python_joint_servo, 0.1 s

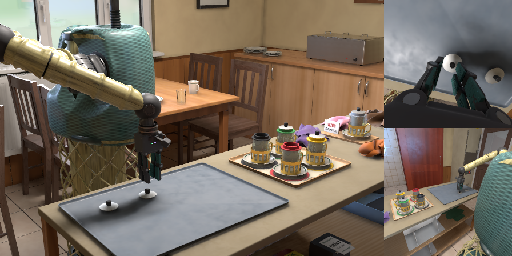R joints 134 58 32 126 -82 -63 65, 575 -323 79, 0 1 -100, -18 -98 -1, 30. Torso joints 620. Base. Camera 1635 -1312 669, -63 72 -29, 75 66 -1
arm.servo_j([2.333, 1.021, 0.564, 2.206, -1.435, -1.098, 1.134])
arm.gripper.move(0.030)
torso.move(0.620)
base.move(0.000, 0.000, 0.000)

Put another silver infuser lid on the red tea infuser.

arm.servo_j([2.327, 1.036, 0.541, 2.202, -1.464, -1.094, 1.124])
